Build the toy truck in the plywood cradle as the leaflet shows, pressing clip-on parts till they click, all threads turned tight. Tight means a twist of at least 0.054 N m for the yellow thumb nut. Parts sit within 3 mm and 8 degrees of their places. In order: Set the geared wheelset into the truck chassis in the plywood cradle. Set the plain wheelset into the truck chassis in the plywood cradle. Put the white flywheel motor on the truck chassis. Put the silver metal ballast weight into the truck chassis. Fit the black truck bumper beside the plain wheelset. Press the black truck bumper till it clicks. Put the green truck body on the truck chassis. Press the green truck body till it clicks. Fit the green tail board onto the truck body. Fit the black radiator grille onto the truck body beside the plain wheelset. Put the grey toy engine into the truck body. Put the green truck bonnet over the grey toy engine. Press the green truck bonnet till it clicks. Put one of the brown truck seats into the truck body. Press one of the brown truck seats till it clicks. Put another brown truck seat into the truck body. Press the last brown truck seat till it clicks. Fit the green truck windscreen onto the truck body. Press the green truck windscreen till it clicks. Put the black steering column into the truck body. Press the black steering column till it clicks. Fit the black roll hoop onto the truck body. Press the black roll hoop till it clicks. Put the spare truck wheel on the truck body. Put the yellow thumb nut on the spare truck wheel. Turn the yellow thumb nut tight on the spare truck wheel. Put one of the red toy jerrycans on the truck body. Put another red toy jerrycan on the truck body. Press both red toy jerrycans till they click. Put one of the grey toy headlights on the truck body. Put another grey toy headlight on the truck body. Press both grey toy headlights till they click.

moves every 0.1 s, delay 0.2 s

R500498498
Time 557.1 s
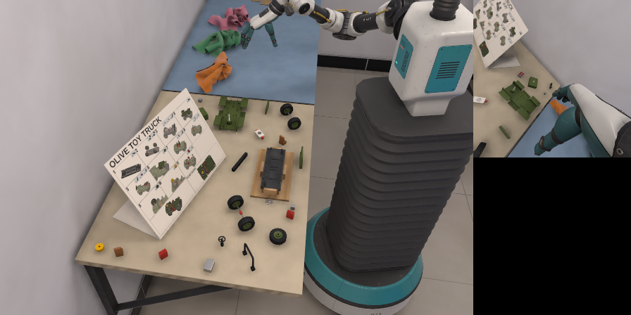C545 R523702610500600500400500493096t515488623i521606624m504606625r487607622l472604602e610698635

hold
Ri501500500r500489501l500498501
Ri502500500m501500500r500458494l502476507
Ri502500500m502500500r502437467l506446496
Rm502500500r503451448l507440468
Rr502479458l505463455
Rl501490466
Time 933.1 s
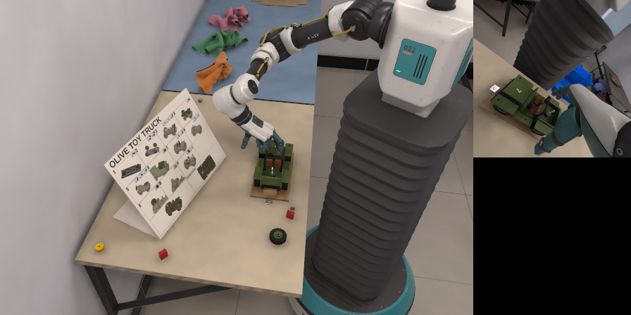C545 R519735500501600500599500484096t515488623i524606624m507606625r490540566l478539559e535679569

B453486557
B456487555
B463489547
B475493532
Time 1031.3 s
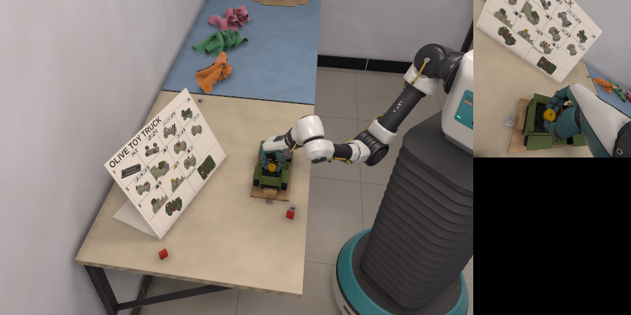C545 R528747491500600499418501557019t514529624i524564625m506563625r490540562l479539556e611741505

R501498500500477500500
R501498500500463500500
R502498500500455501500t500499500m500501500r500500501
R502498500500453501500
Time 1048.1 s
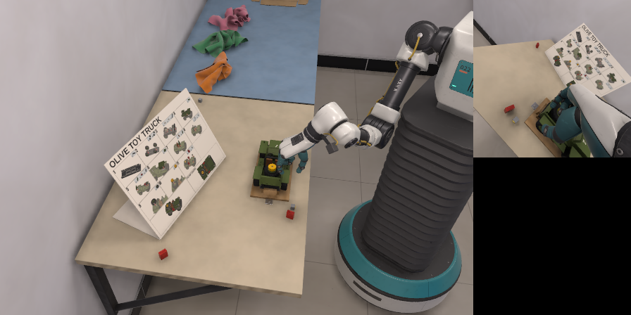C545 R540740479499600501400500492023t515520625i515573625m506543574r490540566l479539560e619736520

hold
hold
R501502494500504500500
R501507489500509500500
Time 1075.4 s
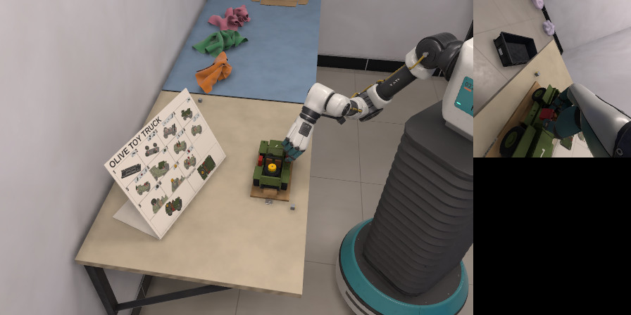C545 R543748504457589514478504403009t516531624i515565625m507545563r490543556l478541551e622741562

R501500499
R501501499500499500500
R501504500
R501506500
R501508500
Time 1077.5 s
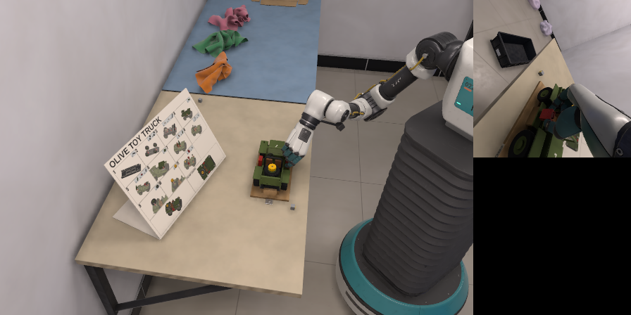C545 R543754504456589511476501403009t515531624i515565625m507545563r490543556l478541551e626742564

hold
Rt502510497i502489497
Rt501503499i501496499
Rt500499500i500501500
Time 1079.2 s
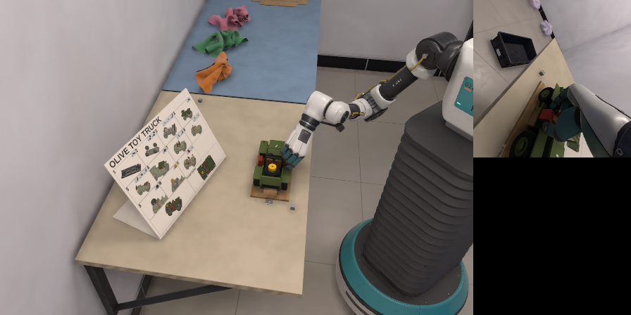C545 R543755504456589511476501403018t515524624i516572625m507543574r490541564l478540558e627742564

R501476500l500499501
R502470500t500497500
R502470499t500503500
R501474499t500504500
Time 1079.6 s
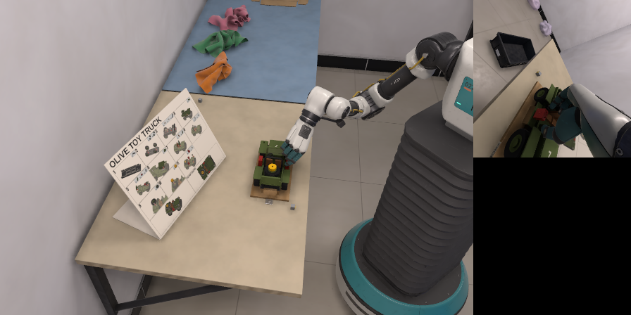C545 R543749504456589512476501403025t515518624i516572625m507543574r490541566l479539560e624741564

R500480499
R501490499
Rt500501500
hold
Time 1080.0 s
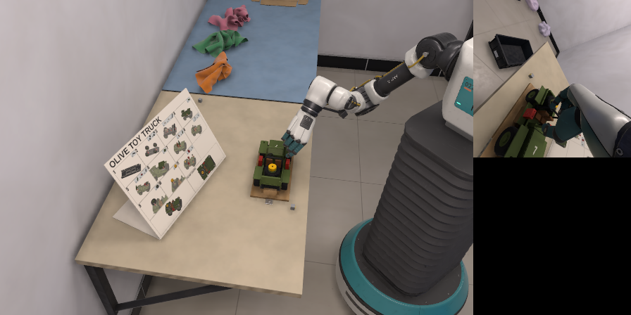C545 R543740504456589511476501403021t515522624i516572625m507543574r490541566l479539560e619737566

hold
hold
hold
R500499499
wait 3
R501487499500502500500t500494500i499506500
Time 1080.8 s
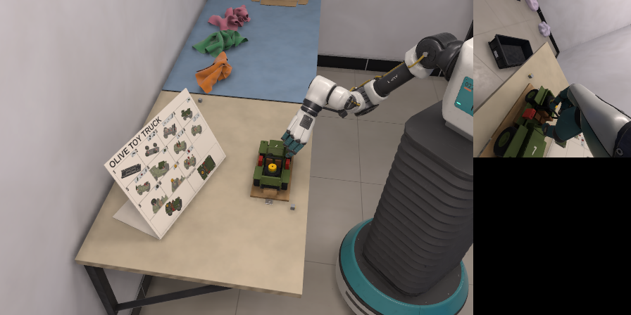C545 R543740504457589511476501403020t515522624i516572625m507543574r490541566l479539560e618737565

R500478499500505499500t500482500i499518500
R497479499499510497500t500481500i500519500
R496489499499515496500
R495495499498518495500
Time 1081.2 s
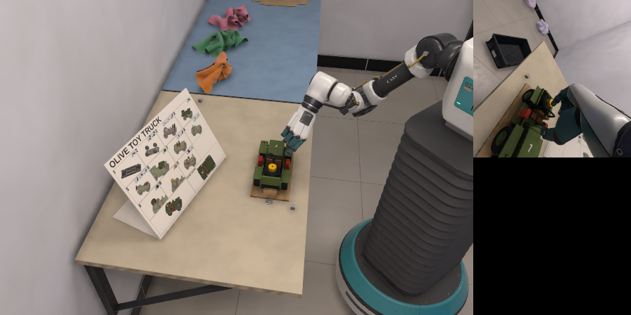C545 R542735504458590513472501404038t515511625i515584626m507544574r490541566l479539560e616737564

R495497499498519495500i500501500
R495498500498520495500
R495498500497520495500
R495498500497519496500
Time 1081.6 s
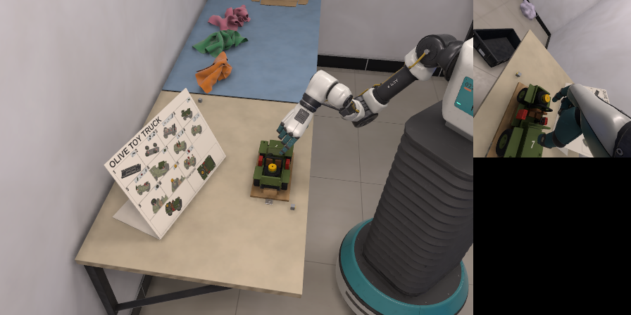C545 R540734505470593520446501416051t515502624i515592625m507544574r490541566l479539560e614740549

R495498500497519496500
R495498500496519496500
R495497500496519497500
R495498501496519497500
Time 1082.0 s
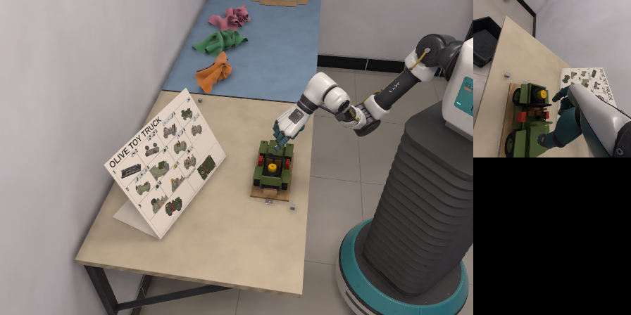C545 R538734505481596521428501431051t515502624i515592625m507544574r490541566l479539560e614741541

R495498501496519497500
R495498501496519497500
R495497501495520498500
R495498501495520498500
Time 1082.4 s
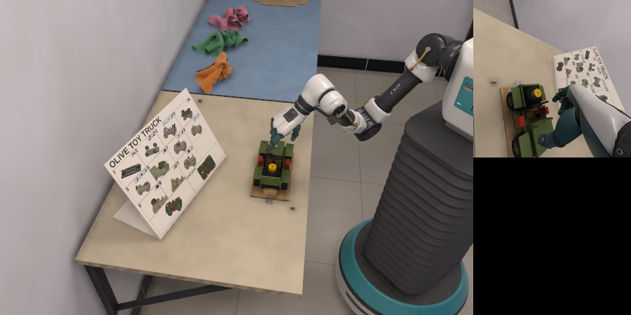C545 R536734505491598519412501452051t515502624i515592625m507544574r490541566l479539560e613740535

R496499501495519499500
R496498501495518499500
R496498502495519499500
R496498502495519499500
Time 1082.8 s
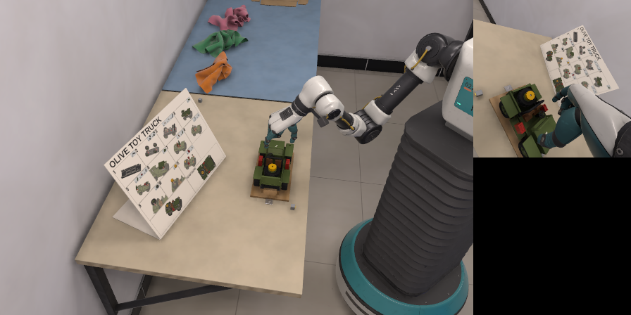C545 R534734506498599512402500481051t515502624i515592625m507544574r490541566l479539560e611739529

R496498501494519500500
R496498501494519501500
R496499501495517501500
R498507501497512500500
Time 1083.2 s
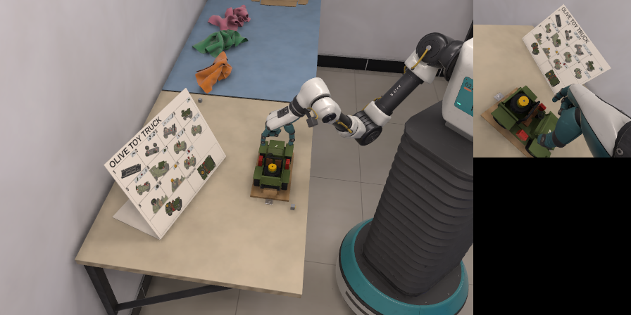C545 R532734506501600505400501505051t515502624i515592625m507544574r490541566l479539560e610738527

R500513500499507500500
R501511500
R501503500500501501500
hold
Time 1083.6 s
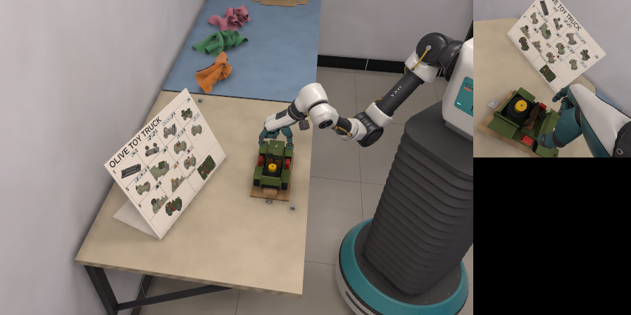C545 R531738506501600501402501520051t515502624i515592625m507544574r490541566l479539560e611738525

hold
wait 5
R502504500499500500500
R503511500
R503518501
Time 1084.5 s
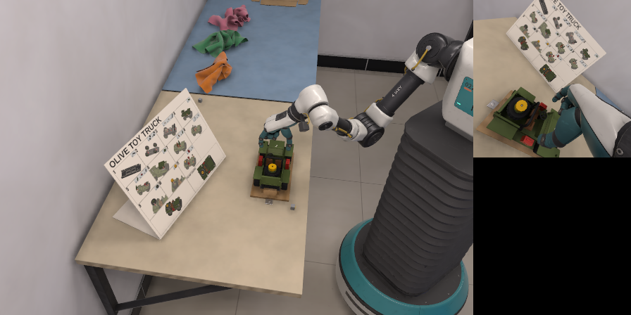C545 R530738506500600501402500520051t515502624i515592625m507544574r490541566l479539560e612739526

R503520500
R502519499
R501516499
R501513500
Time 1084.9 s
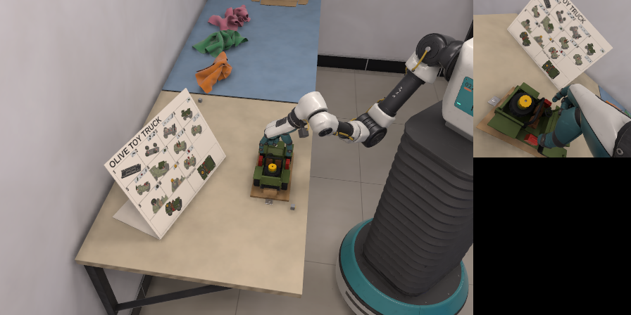C545 R531747507501600500402501520051t515502624i515592625m507544574r490541566l479539560e617742528

R501512500
R502511500
R502514500
hold
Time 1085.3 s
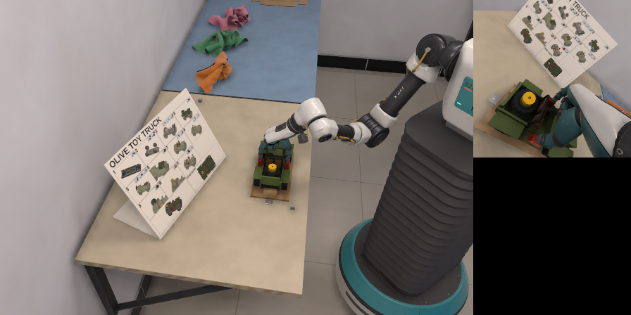C545 R531750507499600500402499520052t515501624i515592625m507544574r490541566l479539560e618743529

hold
R502502500
R502491500
R501481500
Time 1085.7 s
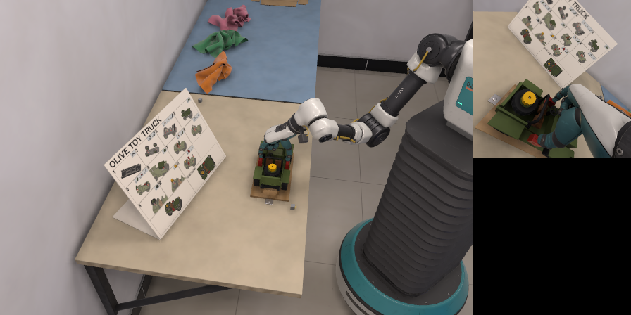C545 R531750507499600500402499520051t515502624i515592625m507544574r490541566l479539560e618743530

R501473499i500499500
R502479499
hold
hold
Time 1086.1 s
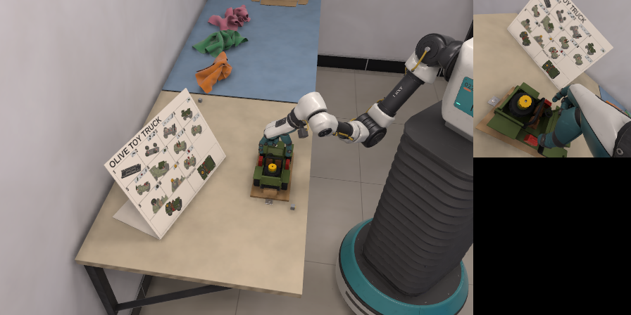C545 R531744507500600500402500520051t515502624i515592625m507544574r490541566l479539560e616741528

hold
hold
hold
R501491500501503500500t500512500i500488500
R500484500503506500500
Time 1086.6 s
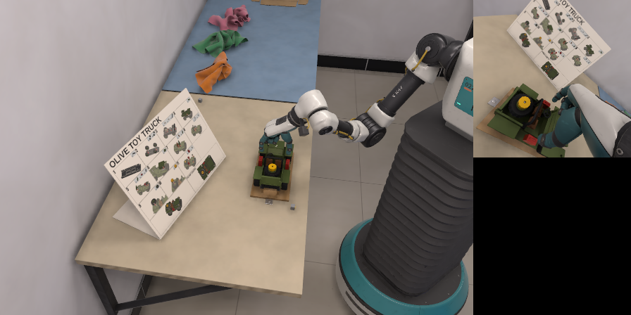C545 R531743507500600500402500520050t515502624i515591625m507544574r490541566l479539560e615741528

R498475499505509499500t500511500i500489500
R497470500507512498500t500510500i500488500
R496466500507513498500t500509500i500489500
R497468501507513498500t500509500i500494500
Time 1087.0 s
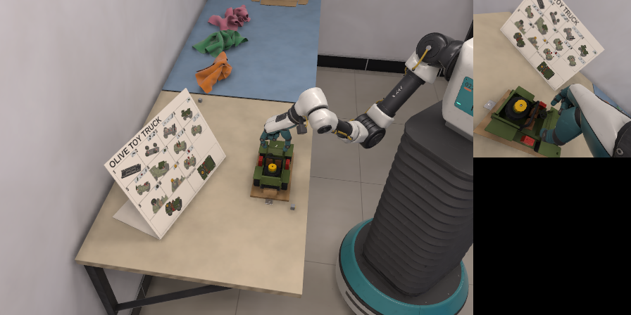C545 R530738507501600504404500527033t515513624i515579625m507544574r490541566l479539560e612738523

R498472501506511498500t500503499i500494499
R499479500504508498500t502518495i503478494m500500498r500500498l500501498
R500488500502504499500t500505499i500494499m499500500r500499500l500500499
Rt501517495i502486495m500500498r500500498l500501498
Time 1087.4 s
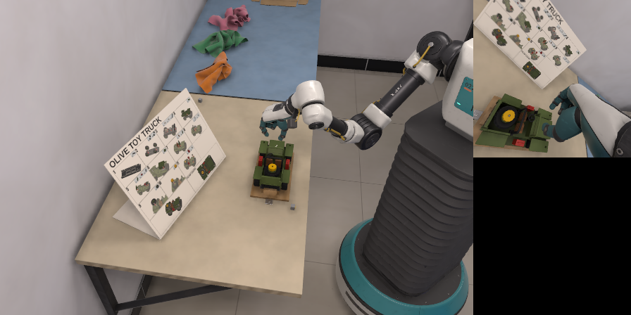C545 R529726508506599512410500544018t515523624i515569625m507544574r490541566l479539560e604729513

Rt499493503i498512503m500500501r500500501l500500501
hold
Rt499489503r500500502
B499499503
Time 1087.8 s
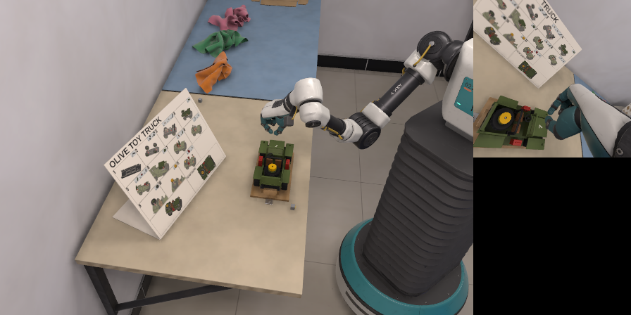C545 R528723508508599514412500547004t515533623i516560624m506544573r490540565l478539559e602727511

B495495513
Ri500501500 B489489528
B483483543
B479478556
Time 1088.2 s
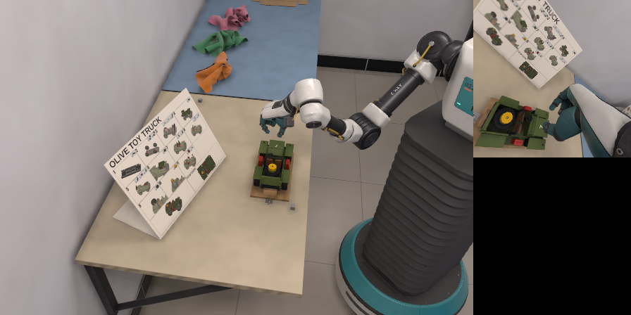C545 R529723506507599514411500546015t515526624i515567625m506544574r490540566l478539560e603727511

B476474565
B473471572
B472469575
B472469575
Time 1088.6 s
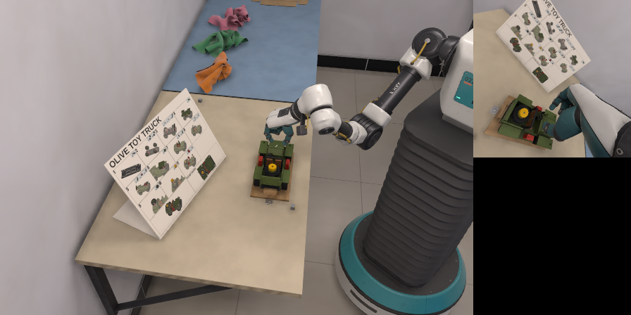C545 R533723492505599515404500529016t515525624i515568625m506544574r490540566l478539560e605727510

B473471572
B476474566
B479478556
B483483544
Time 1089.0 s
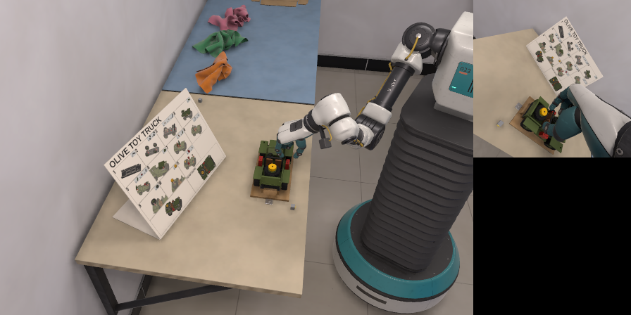C545 R539723479502599515401500510016t515525624i515568625m506544574r490540566l478539560e607727509

B489489529
B495494514
hold
hold
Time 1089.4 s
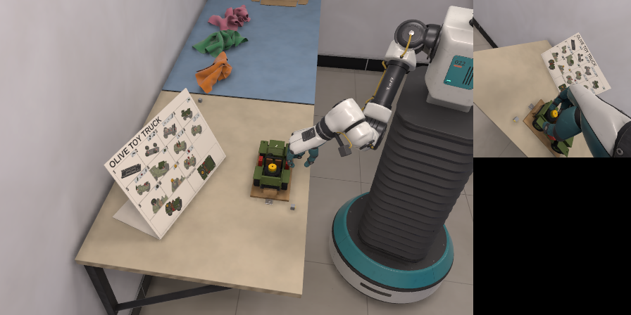C545 R546723470500599515400500497016t515525624i515568625m506544574r490540566l478539560e609727508

hold
hold
hold
hold
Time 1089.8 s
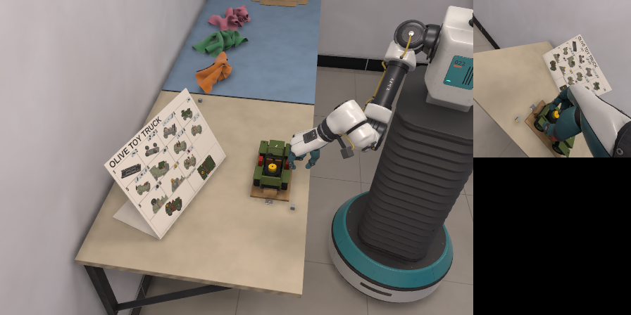C545 R546723468500599516400500496016t515525624i515568625m506544574r490540566l478539560e608727509

hold
hold
R501510500502503500500
R499524500503506500500
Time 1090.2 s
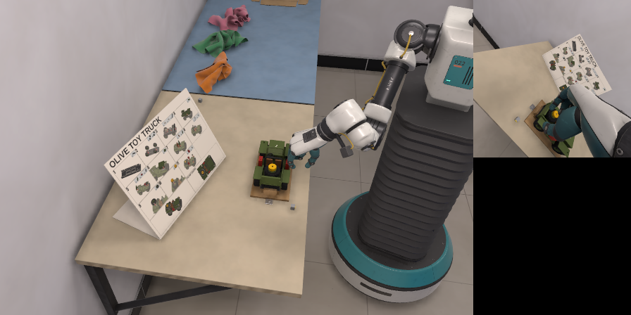C545 R546723469500599515400500497016t515525624i515568625m506544574r490540566l478539560e608727509

R498541499505510500500
R497550499507512500500
R497555498508513500500
R497554498507513500500
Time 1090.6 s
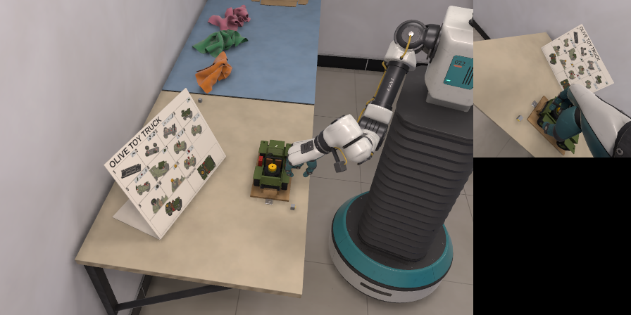C545 R545735469502598520400501507016t515525624i515568625m506544574r490540566l478539560e610729510

R498544499505511500500
R499531500504508500500
R500515500
R501504500
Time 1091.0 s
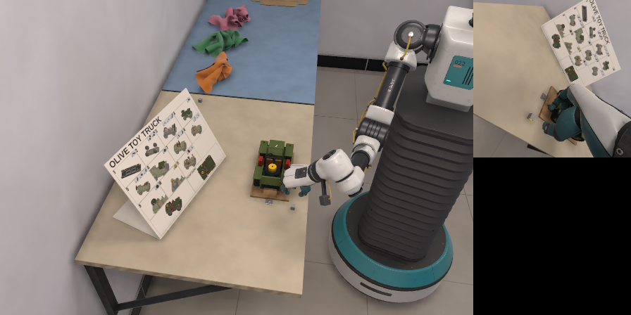C545 R543757468507595530403500524016t515525624i515568625m506544574r490540566l478539560e612730510

hold
hold
R502506500
R502513500500499500500
R503519500
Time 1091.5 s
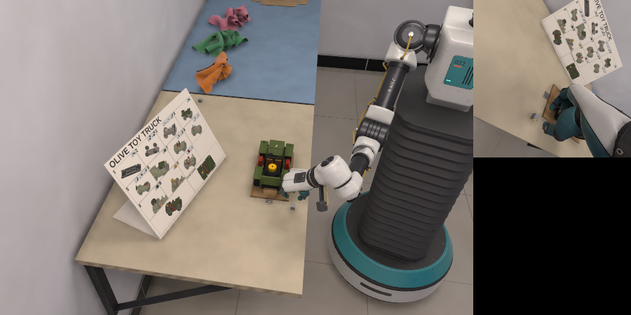C545 R543759468508595530403500525016t515525624i515568625m506544574r490540566l478539560e612730510

R503519500499498500500
R502517500
R501514500
R501507500
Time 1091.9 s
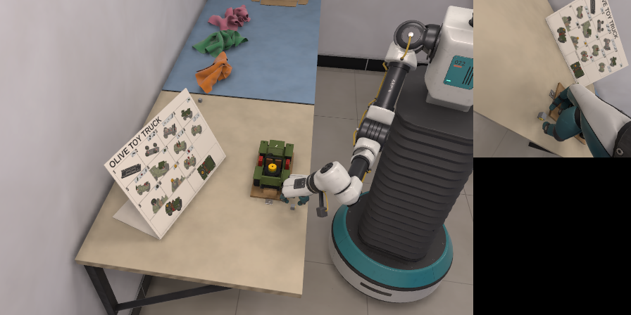C545 R544766468507595530403500524016t515525624i515568625m506544574r490540566l478539560e613731511

hold
hold
Rt500506500i500495500
hold
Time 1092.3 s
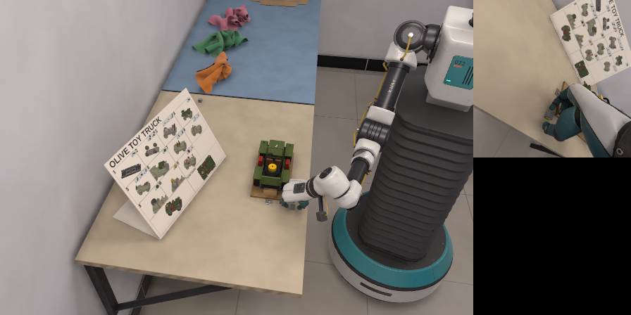C545 R544770468507595530403500523016t515525624i515568625m506544574r490540566l478539560e614732511

Rt500505500i500495500
Rt500505500i500495500
Rt500504500i500495500
Rt500505500i500494500
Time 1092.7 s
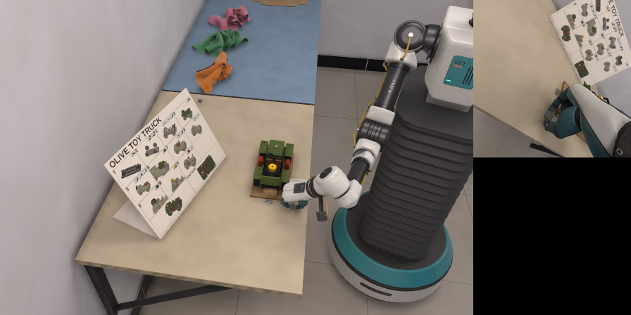C545 R544770468507595529403500523006t515532625i515562626m506544574r490540566l478539560e614732511

Rt500501500i500498500
Rt501505498i501495498r500500499l501500499
Rt501510496i502491496m500500497r500500497l501500497
Rt501512496i502489496
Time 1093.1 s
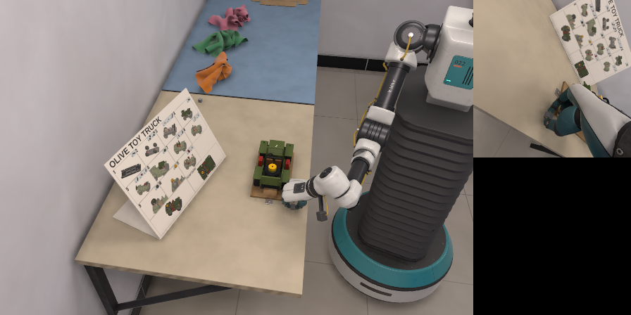C545 R544770468507595529403500523003t515533625i516559626m506544574r490540566l479539559e614732511

R501496501m500500497r500500497l501500497
R501487501m500500497r500500497
R501477501m500500497r500500497l500500498
R501471500m500500497r500500497l500500498
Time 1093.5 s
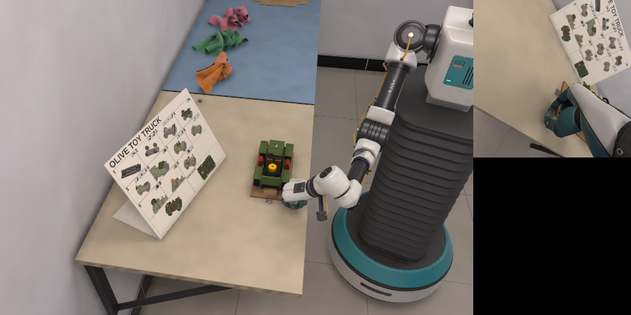C545 R544769468507595530403500523002t515535624i516559625m506544570r490540562l479539556e613732511

R501472500
R501481500m500500497r500501497l500501498
hold
hold
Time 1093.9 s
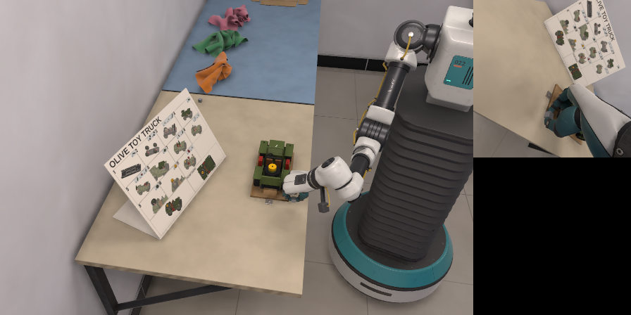C545 R544760468507595529403500523002t515535624i516559625m506544567r491540559l479539554e613731510

Rt502511497m500500497r499501498l500501499
hold
R500494502500498500500
R498489503500495500500m500501499r500502499l500501499
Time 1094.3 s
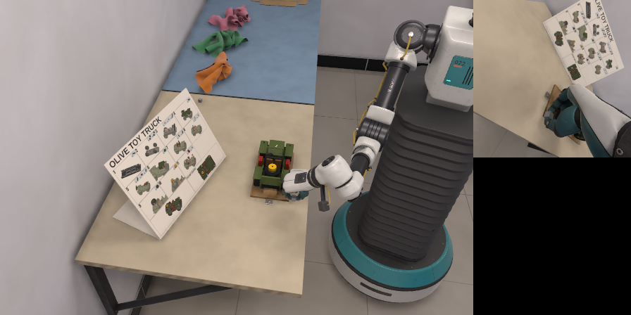C545 R544759468507595530403500523002t515535624i516559625m507544563r490542556l478541552e612730510

R495482506500490500500
R493475507500485501500
R491471509500482501500
R491469510500482500500
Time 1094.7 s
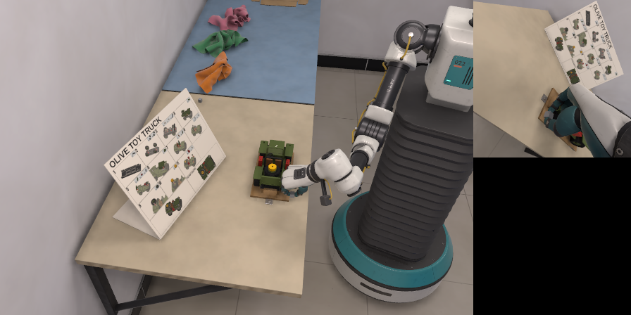C545 R542754469504595530401500513002t515535624i516559625m507545562r490543556l478542551e612731511

R490469510500482500500
R490469510499481500500
R490469509499480500500
R490468509500480500500
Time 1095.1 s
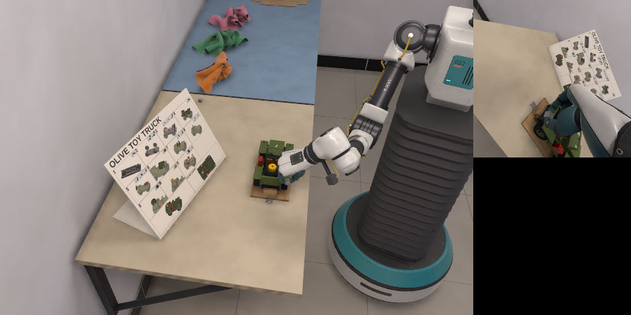C545 R537743473496595530401500488002t515535624i516559625m507545562r490543556l478542551e608733516

R490468510500481501500
R491470510499483500500
R492473509499484500500
R494478506499487500500
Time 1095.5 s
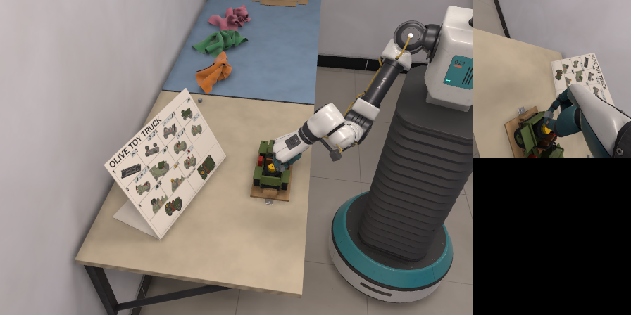C545 R533731477488595527408499461002t515535624i516559625m507545562r490543556l478542551e601732522

R497486504500492500500
R499492502
R501496501500499500500
hold
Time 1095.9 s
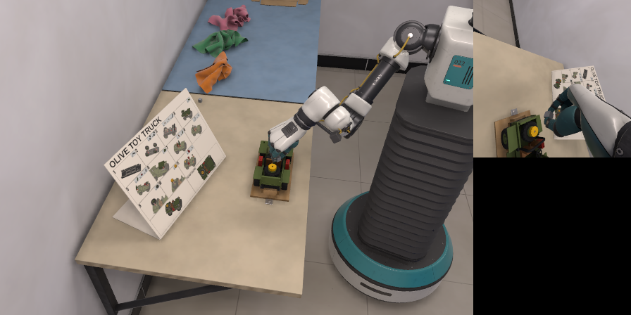C545 R530724479484596525415499447002t515535624i516559625m507545562r490543556l478542551e594730527

hold
B499500500
B492498500
B479495499
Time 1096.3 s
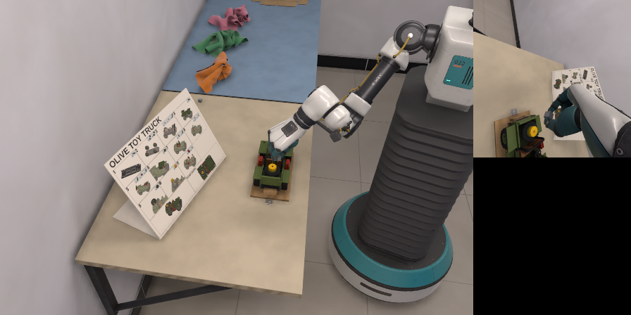C545 R530724479484596525415499447002t515535624i516559625m507545562r490543556l478542551e593729528

B465491499
B453488498
B446486498
B445486498
